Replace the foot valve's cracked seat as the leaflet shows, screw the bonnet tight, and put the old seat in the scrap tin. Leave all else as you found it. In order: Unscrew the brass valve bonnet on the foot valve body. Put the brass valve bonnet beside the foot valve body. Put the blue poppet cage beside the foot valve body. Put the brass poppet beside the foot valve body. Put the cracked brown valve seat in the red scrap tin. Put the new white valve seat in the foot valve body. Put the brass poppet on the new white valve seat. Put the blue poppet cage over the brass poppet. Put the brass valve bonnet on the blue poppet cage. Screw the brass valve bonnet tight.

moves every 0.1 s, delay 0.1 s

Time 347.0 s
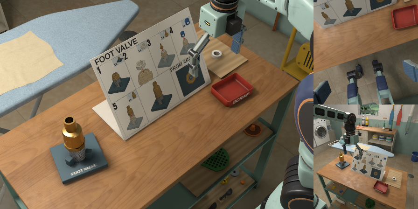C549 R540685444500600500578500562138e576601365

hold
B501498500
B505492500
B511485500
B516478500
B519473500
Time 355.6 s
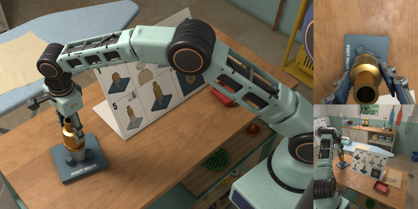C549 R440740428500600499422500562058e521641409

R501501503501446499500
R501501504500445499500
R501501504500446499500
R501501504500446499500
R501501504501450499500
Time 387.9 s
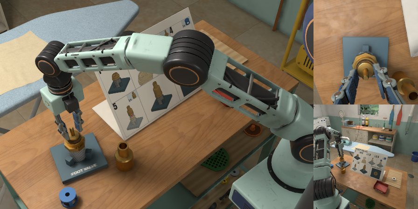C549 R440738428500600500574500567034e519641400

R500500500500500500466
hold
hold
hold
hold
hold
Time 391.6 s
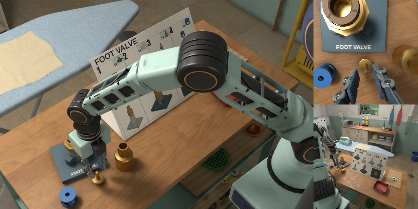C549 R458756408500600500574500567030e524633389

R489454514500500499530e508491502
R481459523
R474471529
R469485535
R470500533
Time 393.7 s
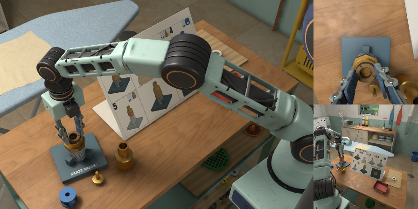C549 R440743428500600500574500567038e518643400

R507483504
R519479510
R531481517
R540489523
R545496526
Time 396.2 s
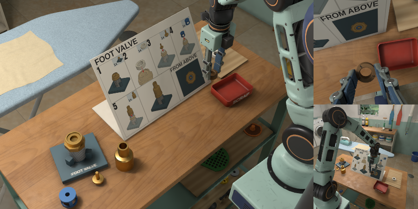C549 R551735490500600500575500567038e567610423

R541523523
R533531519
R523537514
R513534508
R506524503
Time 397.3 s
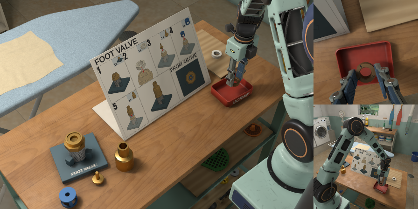C549 R572756502500600500575500567038e569621443

R500507500
R500514501
R499522502
R499525502
R499522501
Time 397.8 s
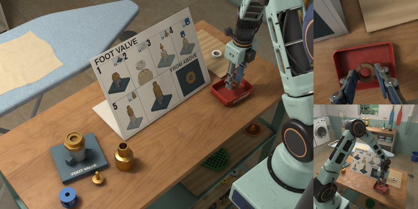C549 R572763502500600499575500567038e569624446

R500516500
R500511500
R500506500
hold
hold
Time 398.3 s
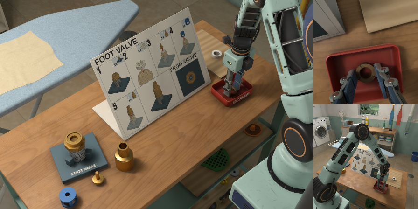C549 R572770502500600500575500566038e568629451

R500503500500500500514
hold
hold
hold
R500497500
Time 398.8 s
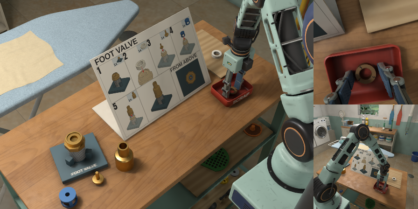C549 R572771502500600500575500566052e568629451

R500492500
R500482500
R500471500
R498468510500500500508
R494475528
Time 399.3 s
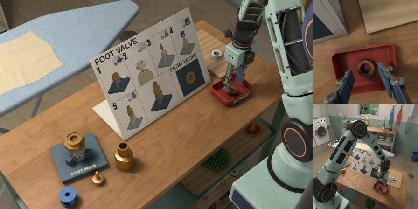C549 R572761503500600500575500566053e569625447

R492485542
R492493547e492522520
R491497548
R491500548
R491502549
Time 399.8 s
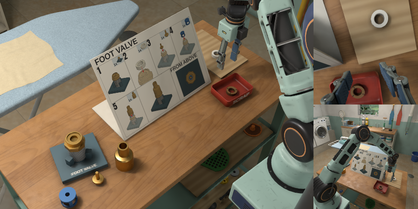C549 R567755526500600499575501567060e567632454

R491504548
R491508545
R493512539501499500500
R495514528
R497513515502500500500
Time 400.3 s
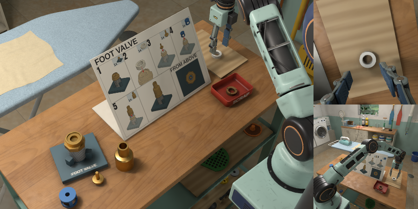C549 R563759550500600498574501567060e568654468

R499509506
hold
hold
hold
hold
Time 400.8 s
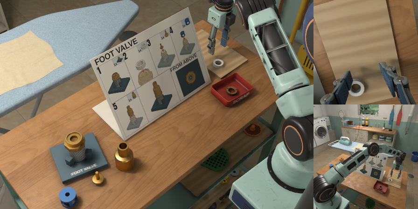C549 R563762552500600500575500567060e568660471

R500501496
R500501490
R500502482
R501504475
R501509473
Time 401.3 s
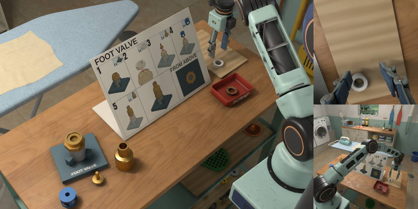C549 R563763547500600500575500567060e567655468

R501512477
R501512487
R500510496
R500506500
hold
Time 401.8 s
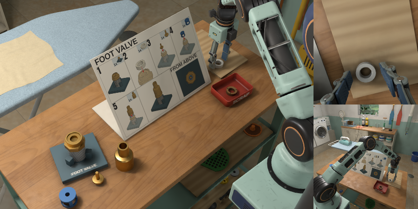C549 R563769539500600500574500567060e565650465

R500500500
R500500500500500500460
R500500500500500500460
R500500500500500500460
R500500500500500500460
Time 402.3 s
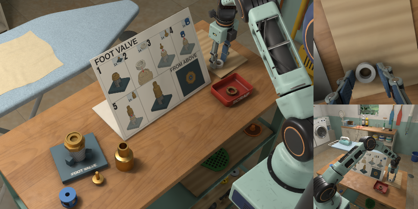C549 R563769539500600500575500567043e565650465

R500500500500500500461
hold
R500499500
R500493500
R500485500
R500471500
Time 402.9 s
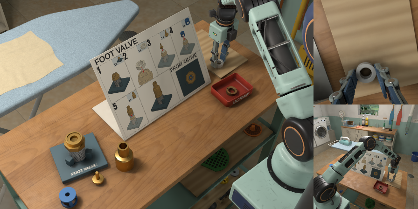C549 R563768539500600500574500567039e565649465

R499459498e499480487
R496452493e498476483
R491451487e498472479
R484456478e495470474
R477466468499500500500e492471470
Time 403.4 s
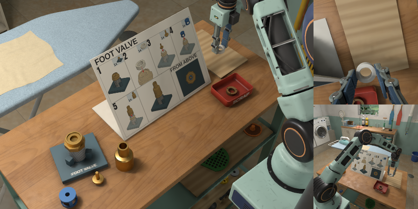C549 R561746536500600501574499567039e565637456

R472476462e490473467
R470484459
R468491457
R467496457
R467499457
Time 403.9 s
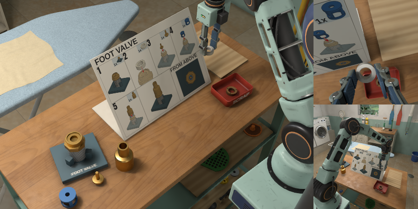C549 R546734515500600501574499567039e560622438

R466500457
R465500458
R463500459
R462500461
R461500461
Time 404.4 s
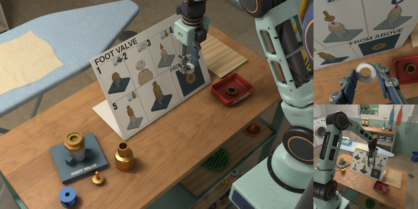C549 R527733492500600501574499567039e557615424

R461500463
R459500464e487500482
R458500465e485502483
R457500465e485504484
R457500466
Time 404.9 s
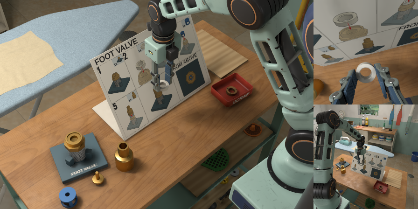C549 R505733471501600500574499567039e550615413

R456500468
R456501469
R455500469
R454500469500500501500
R454500470
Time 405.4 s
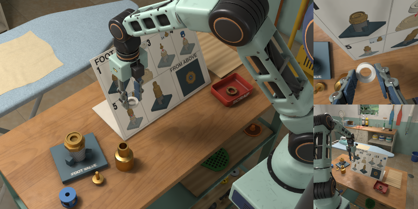C549 R481733453501600500574499567039e541619406

R454500472
R454500472
R453500472
R454502473
R458508476
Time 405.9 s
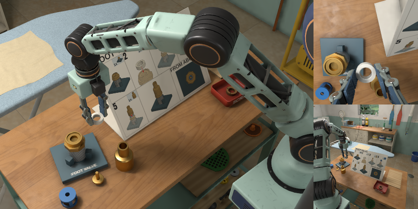C549 R455733437501600500574499567039e528630401

R464515480e478528492
R478517488
R492515496
R500508501
hold
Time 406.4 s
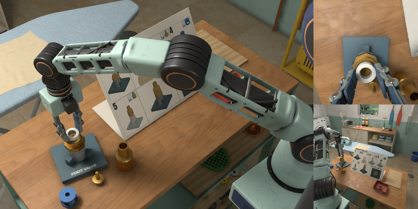C549 R440740428501600500574500567039e518642399

hold
R500503500
R500506500
R500507500
R500506500
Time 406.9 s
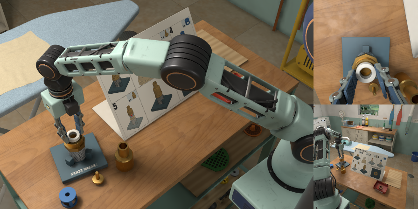C549 R440742428500600500575500567039e517643399

R500504501
hold
hold
R500501500500500500517
hold
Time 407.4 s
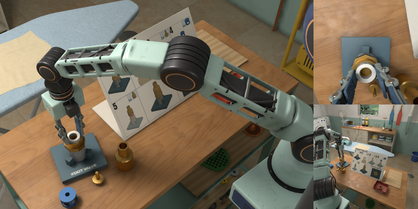C549 R440743428500600500575500567039e517643399

hold
hold
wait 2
R500497500
R500491500
R504484496500500500478
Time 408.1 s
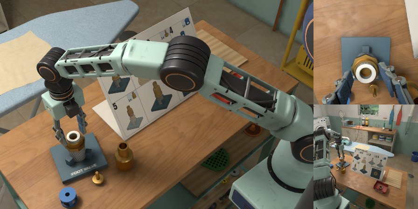C549 R440743428500600500575500567056e517643399

R510479489
R519483479
R527494469
R530509466
R528523468
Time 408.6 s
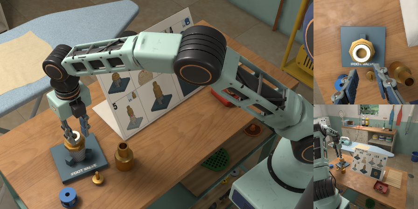C549 R448736419500600500574500567034e525632393

R521533476
R513537485
R506532492
R503523497
R501512500
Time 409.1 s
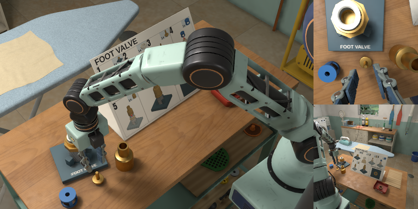C549 R458752408500600500574500567034e526630388

hold
hold
hold
hold
R499505500
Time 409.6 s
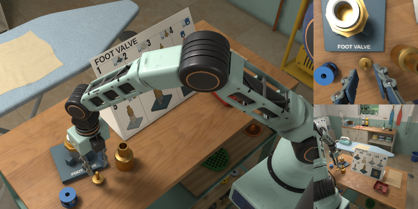C549 R458755408500600500574500567034e525631388

R499512499
R499520499
R500525500
R500522500
R500515500
